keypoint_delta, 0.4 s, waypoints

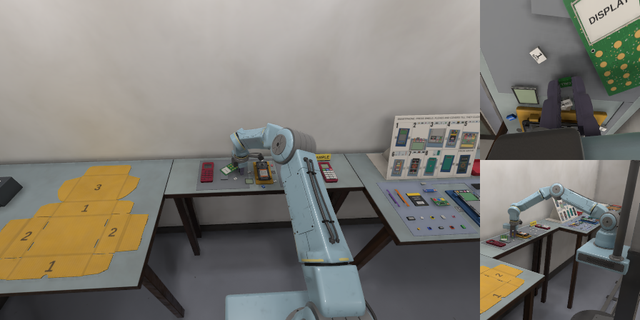R 7 711 680, 1 100 0, -36 1 93, 14. Camera 1536, 0 68 73, 100 0 0

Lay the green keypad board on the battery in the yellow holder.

R498504500499499502503500494
